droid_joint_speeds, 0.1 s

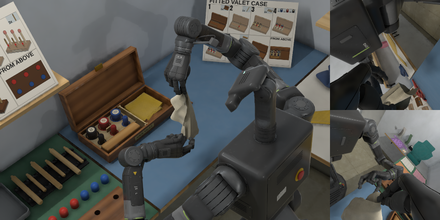R joints 101 21 -51 89 119 -99 -28, 387 -23 352, 0 0 -100, -34 94 0, 0, tips 14 48 124, 26 47 125, 7 51 128, -10 43 56, -22 41 51. L joints 34 36 -20 122 -60 77 51, 340 42 190, 33 -91 -24, 94 34 0, 56, tips 15 -11 124, 23 -82 126, 6 -82 126, -10 -40 66, -22 -39 60. Torso joints 230. Base. Camera -484 926 1496, 51 -51 -69, -73 -68 -5

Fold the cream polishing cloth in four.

[0.00, 0.00, 0.00, 0.00, 0.00, 0.00, 0.00, 1.00, 0.000, 0.000, 0.000, 0.000, 0.000, 0.000, 0.000, 0.000, 0.000, 0.000, 0.000, 0.000, 0.000, 0.000, 0.000, 0.11, -0.18, -0.22, -0.10, -0.19, -0.08, 0.01, 0.42, 0.000, 0.000, 0.000, 0.000, 0.000, 0.000, 0.000, 0.000, 0.000, 0.000, 0.000, 0.000, 0.000, 0.000, 0.000, 0.000, 0.000, 0.000, 0.00]
